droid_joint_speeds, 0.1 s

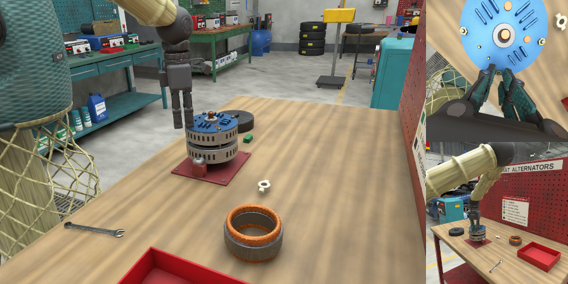R joints 130 42 37 118 -74 -57 43, 648 -232 150, 1 0 -100, 24 -97 0, 17. Torso joints 702. Camera 802 -954 424, -10 90 -42, 100 9 -4

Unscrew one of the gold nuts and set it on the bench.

[0.10, -0.21, -0.17, -0.02, 0.17, 0.15, 1.90, 0.84, 0.002]
